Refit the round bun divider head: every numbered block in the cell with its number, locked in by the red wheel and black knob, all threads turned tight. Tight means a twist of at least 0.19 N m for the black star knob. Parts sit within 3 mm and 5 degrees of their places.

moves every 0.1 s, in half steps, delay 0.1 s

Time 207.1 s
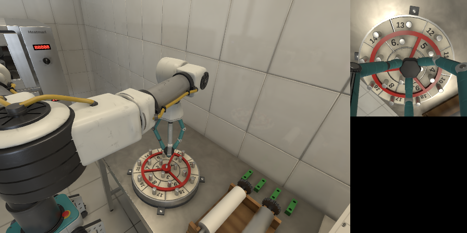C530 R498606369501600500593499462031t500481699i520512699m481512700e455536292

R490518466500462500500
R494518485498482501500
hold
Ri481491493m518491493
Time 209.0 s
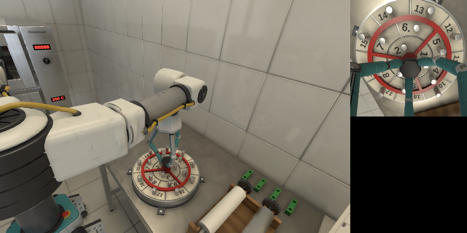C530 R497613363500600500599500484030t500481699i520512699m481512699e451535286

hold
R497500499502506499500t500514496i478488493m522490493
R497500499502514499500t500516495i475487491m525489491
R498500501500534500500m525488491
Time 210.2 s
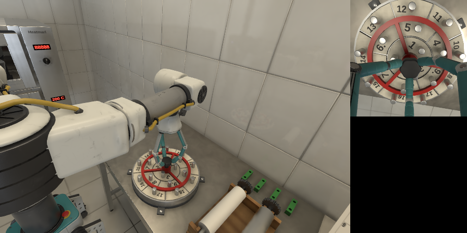C530 R497613363500600500529500404030t500481699i521512699m482512699e451535287

R502500499500646500500
R501500497500646500500i474489491m524486491
R501500497500644500500
R501500497500644500500
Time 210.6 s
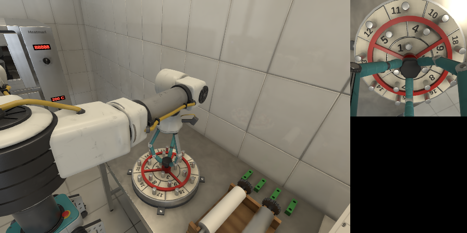C530 R498613364500600500451500413030t500481699i520512699m481512699e452535287

R500500496500646500500i473488491
R498500497500646500500e500506496
R498500497500646500500
R497500495500644500500
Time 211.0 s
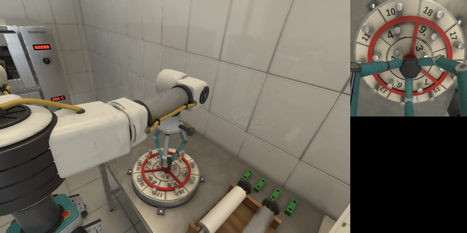C530 R498613363500600500403500475030t500481699i520512699m481512699e452535287

R497500495500644500500
R495500496500646500500
R495500496501646502500
R494500497501646502500
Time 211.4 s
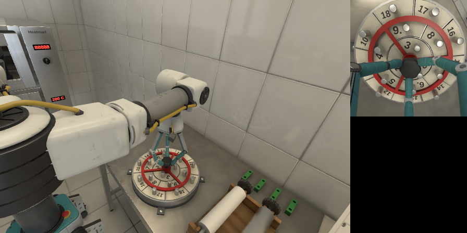C530 R499613363500600500414500552030t500481699i520512699m481512699e451535287

R494500497500644500500
R492500498500644500500e496504493
R493500499500642500500
R493500499500624500500
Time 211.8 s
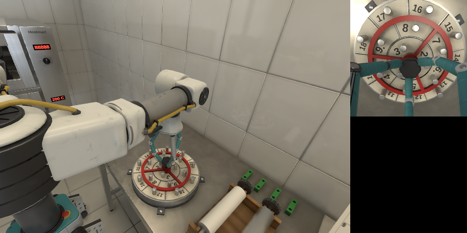C530 R498613362500600500478500597030t500481699i520512699m481512699e451535286

R494500501500600500500
R496500500500564500500
hold
hold
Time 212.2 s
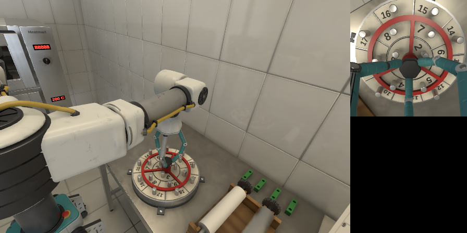C530 R498613362500600500529500596030t500481699i520512699m481512699e450535286

Rt501516495i474488491m526488490
hold
hold
R497500502500498500500t500508498i487494496m513493496
R498500504500492500500t500499500i499500500m500499500
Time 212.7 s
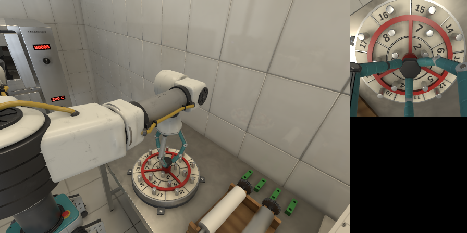C530 R498613362500600500532499595030t500481699i520512699m481512699e450535286

R498500504500476500500i501500500m499500500
R498500505500454500500t500499500i501501500m499501500
R498500504500420500500t500499500i502501500m499502500
R498498504500390500500t500498500i502501500m499502500
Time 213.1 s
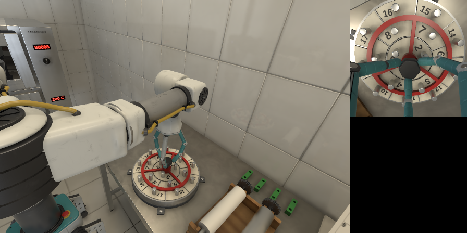C530 R498613362500600500517500599035t500478699i522513699m478512699e451535286

R497496502500370500500t500493500i504502500m496503500
R497496502500360500500t500493500i502501500m497501500
R497498499500356500500e501506497
R497496499500356500500t500499500
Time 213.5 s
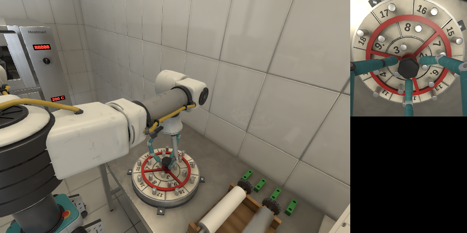C530 R498613363499600500448500586045t500471699i525515699m475515699e451535287

R497496499501356497500t500501500
R496498500501356497500
R496498500499356498500
R497498499499356498500
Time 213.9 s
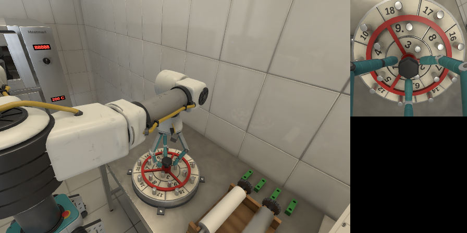C530 R498613363500600500402500522045t500471699i525515699m475514699e451535287

R498496501500354500500
R497496499500354500500
R496498500500356500500e501506497
R496498500499356498500
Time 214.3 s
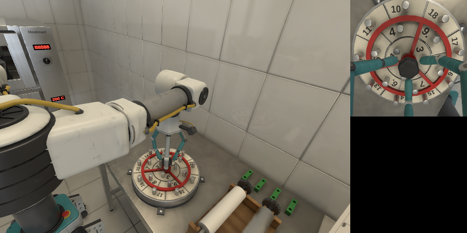C530 R498613363500600500417500444045t500471699i525515699m475514699e451535287

R498498501500356500500
R497496499500356500500
R497496499500356500500
R497496499502356499500
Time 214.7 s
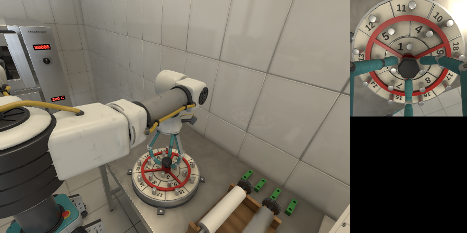C530 R498613363500600500483500402045t500471699i525515699m475514699e451535287

R496498500502354499500
R496498500500354500500
R496498500499354498500e502508499
R497498499499356498500
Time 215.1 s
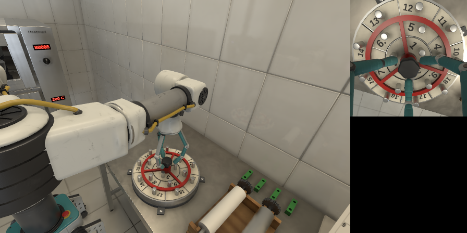C530 R498613363500600500560500420045t500471699i525515699m475514699e451535287

R497496499500356500500
R497496499500360500500
R496496500500378500500
R497498502500402500500
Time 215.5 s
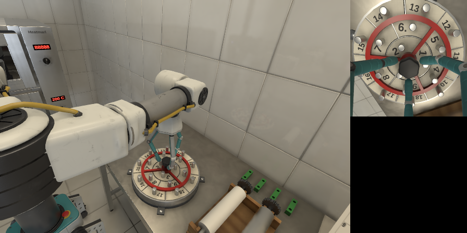C530 R498613363500600500599500486045t500471699i525515699m475514699e451535287

R497498499500436500500
hold
hold
hold
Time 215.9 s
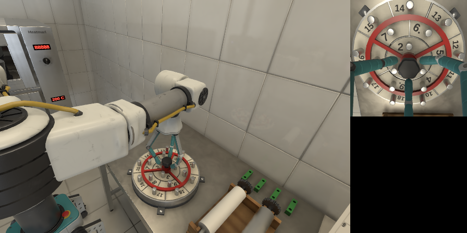C530 R498614363500600500598500522045t500471699i525515699m475514699e451535287

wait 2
R497496502500502500500t500505500i497498500m504498500
R497496502500506500500
R497496502500510500500t500505500i497498500m504498500
R497498499500516500500t500505500i497498500m504498500
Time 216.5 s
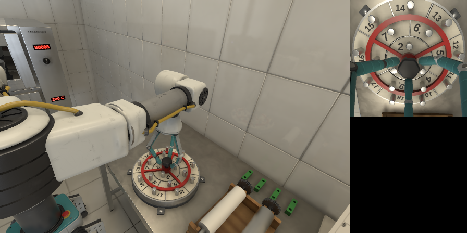C530 R498613363500600500598500521038t500475699i523514699m478513699e451535287

R497498499500534500500t500505500m504498500
R497498499500556500500t500499500i497498501m499500500
R498498501500588500500t500504499i495497499m504496499
R498498501500614500500t500512496i486493495m513490495
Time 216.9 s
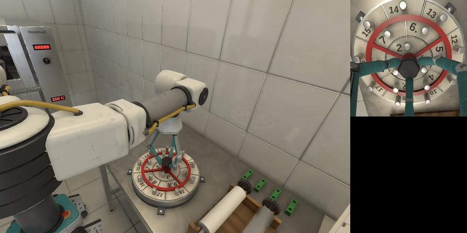C530 R498613363500600500600500505034t500477700i521512700m480513700e451535287

R497498499500630500500t500516495i483492494m517489494
R497496499500638500500e502506499
R497496499500642500500t500514496
R497496499500644500500i483493494m516489494
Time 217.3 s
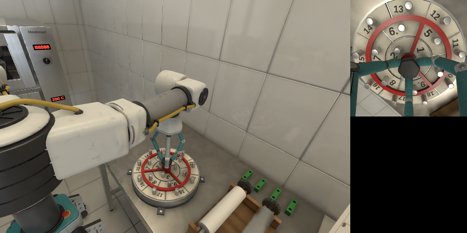C530 R498614363500600500582500442031t500479699i520511699m481512699e451535287

R497496499500644500500
R497496499500642500500
R497496499500642500500t500515496i482492494m517488494
R497496499500642500500m518488494
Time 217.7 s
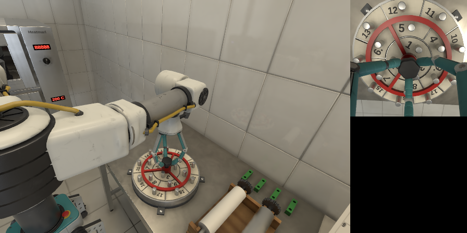C530 R498614363500600500515501401031t500479699i519511699m481512699e451535287

R496496500500644500500t500516495m519488493
R496496500500644500500i481491493e502506499
R496496500500644500500m520487493
R496496500500642500500t500516495i480491493
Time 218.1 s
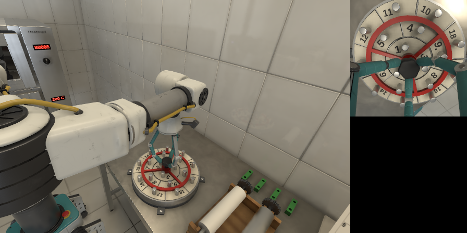C530 R498614363500600501440500420031t500479699i519511699m481512699e451535287

R496496500500642500500t500517495i479490493m520487492
R496496500500644500500i479490492m521487492
R496496500500644500500i478490492m521486492
R496496500500644500500t500518495m522486492
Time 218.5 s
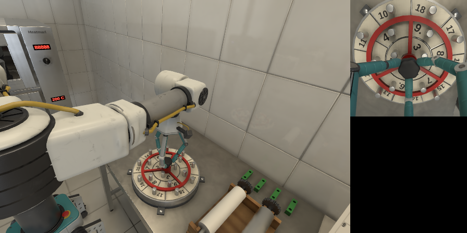C530 R498614363500600500401500487031t500479699i519511699m481512699e451535287

R496496500500642500500t500518494m522486491
R496496500500642500500t500519494i477489491m523486491e502506499
R496496500500642500500i476489491m523485491
R496496500500644500500
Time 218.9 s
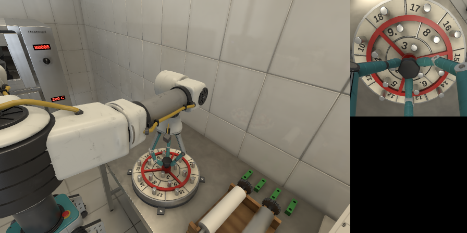C530 R498614363500600500422500562031t500479699i519511699m481511699e451535287

R497496502502644499500
R497496502502640499500
R497496502502622499500
R497496502501598502500
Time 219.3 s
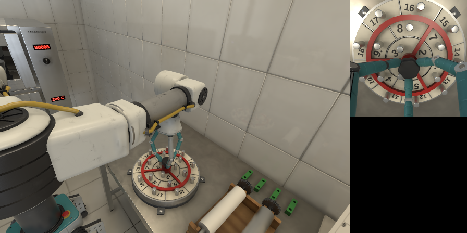C530 R498614363501600500490500600031t500479699i519511699m481511699e451535287

R497496502501562502500
hold
R497496502500512500500
hold
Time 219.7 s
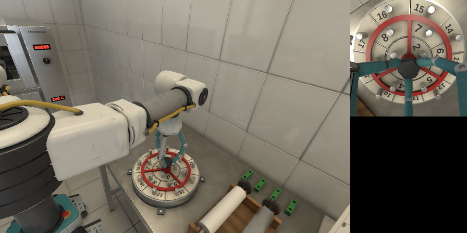C530 R498614363500600500533500595031t500479699i519511699m481511699e451535287

hold
hold
R497496502500496500500t500509497i488494496m512493496
R497496502500490500500t500499500i500500501m500500501
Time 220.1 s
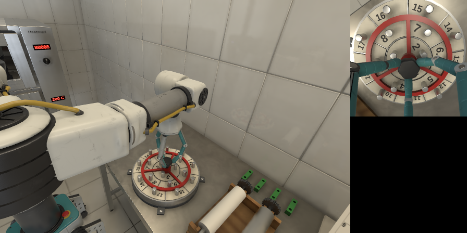C530 R498614363500600500535500594031t500479699i519511699m481511699e451535287

R498496501500474500500i501501500m499500500
R497496499500454500500t500499500i501501500m499501500
R497496499500420500500t500499499i502501499m499502499
R497496499500388500500t500498500i502501500m499502500e500508496
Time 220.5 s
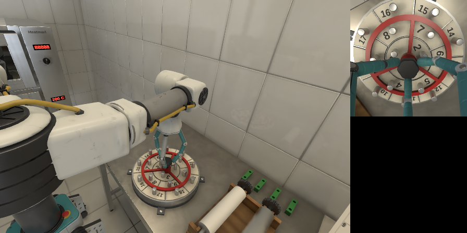C530 R498614363500600500519500598036t500476699i520512699m478512700e451535287

R497498499501364497500t500497500i503501500m497502500
R497498499501354497500i502501500
R497498499499352498500t500498500i502501500
R496496500500352500500
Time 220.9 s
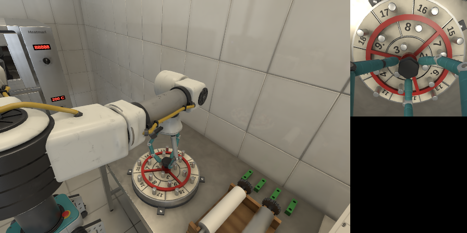C530 R498614363500600501448500585042t500473699i523514699m476514699e451535287

R497496502500352500500t500499500i501501500
R497498499500350500500
R497498499499350498500
R497498499499350498500
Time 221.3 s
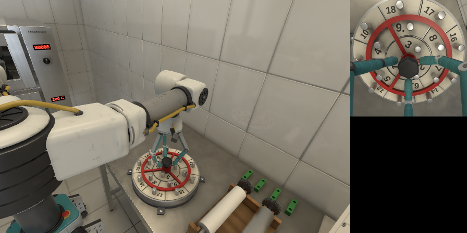C530 R498614363500600501402500519044t500472699i524514699m475514699e451535287

R496498500499350498500e502506499
R496496500500350500500
R497496499500350500500
R497496499500352500500
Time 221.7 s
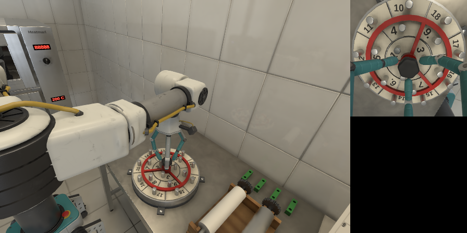C530 R498614363500600500420500440044t500472699i524515699m475514699e451535287

R498498501499352498500
R498498501499350498500
R497498499500350500500
R497496499500350500500
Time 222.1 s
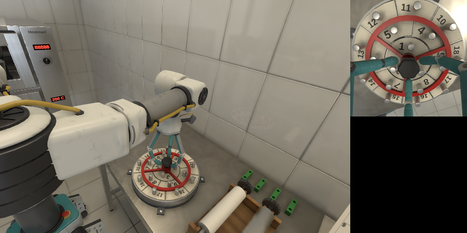C530 R498614363500600500491500400044t500472699i524515699m475514699e451535287

R496496500500350500500e500508496
R496498500500350500500
R496498500500350500500
R497498499500352500500
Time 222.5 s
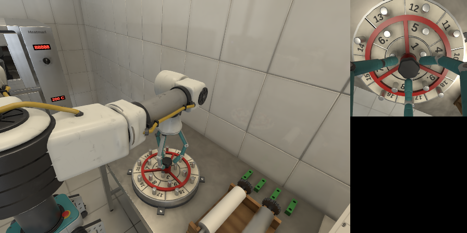C530 R498614363500600500568500427044t500472699i524515699m475514699e451536287

R497496499500352500500
R497496499500354500500
R497496499500374500500
R497498499500400500500
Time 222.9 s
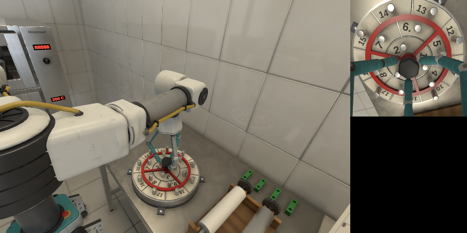C530 R498614363500600500600500500044t500472699i524515699m475514699e451535287

R498498501500438500500
R497496502500468500500
hold
hold
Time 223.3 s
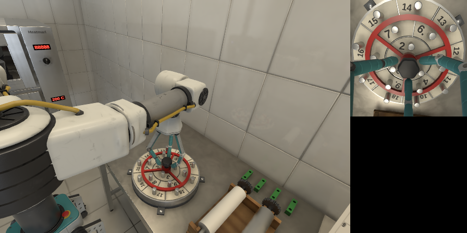C530 R498614363500600500594500535044t500472699i524515699m475514699e451535287

R497498499
R497498499
Rt500504500i497498500m504498500
R497498499500502500500
R497496499500506500500t500504500i497498500m504498500
R497496499500512500500t500504501i497498501m504498500
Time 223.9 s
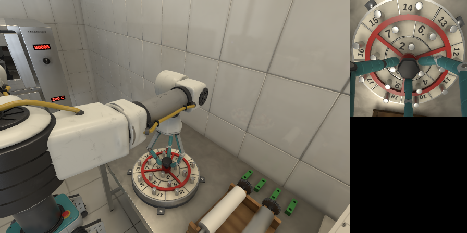C530 R498614363500600500594500535038t500475699i522513699m478512699e451535287

R497496499500526500500i497498501m504498500
R496498500500544500500t500499500i496498500m500499500
R496498500500572500500t500505498i494497498m506496498
R496498500500602500500t500513496i485492495m515490495e500508496
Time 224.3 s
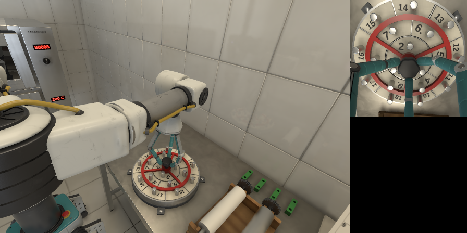C530 R498614363500600500597500523034t500476700i521511700m480512700e451535287

R497498499500626500500t500515495i482492493m518488493
R497496499500640500500t500514496i482492494m517487493
R497496499499644498500i482493494
R497496499499646498500
